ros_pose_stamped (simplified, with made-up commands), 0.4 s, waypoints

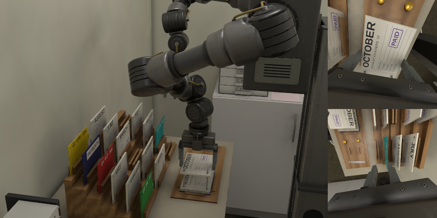R 416 -203 259, 13 8 -99, 97 18 14, 28. L 272 6 86, 0 0 -100, -100 -1 0, 104. Base. Camera 101 1290 830, 21 -90 -38, -98 -22 0
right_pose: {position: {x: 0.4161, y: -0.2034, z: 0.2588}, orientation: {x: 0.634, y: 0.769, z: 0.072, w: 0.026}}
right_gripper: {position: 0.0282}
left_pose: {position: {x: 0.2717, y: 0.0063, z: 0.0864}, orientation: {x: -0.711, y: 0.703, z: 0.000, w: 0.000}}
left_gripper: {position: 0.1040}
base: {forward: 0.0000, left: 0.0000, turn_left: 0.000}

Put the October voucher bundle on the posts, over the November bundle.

right_pose: {position: {x: 0.4171, y: -0.2028, z: 0.2595}, orientation: {x: 0.634, y: 0.769, z: 0.072, w: 0.026}}
left_pose: {position: {x: 0.2717, y: 0.0063, z: 0.0344}, orientation: {x: -0.711, y: 0.703, z: -0.002, w: -0.001}}
left_gripper: {position: 0.1100}
